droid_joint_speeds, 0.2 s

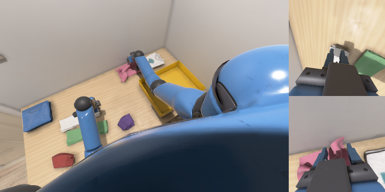R joints 3 36 51 6 -44 -9, 792 -241 56, 69 4 -73, 5 -100 0, 64. L joints -12 -2 120 -4 -99 -79, 469 148 80, 33 0 -94, -94 0 -33, 22. Torso joints 656. Base. Camera 87 -27 781, 40 -19 -89, -43 -90 0

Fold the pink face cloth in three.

[0.02, 0.07, -0.19, 0.12, 0.16, -0.13, 0.32, 0.00, 0.00, 0.00, 0.00, 0.00, 0.00, 0.77, 0.000, 0.000, 0.000, 0.00]
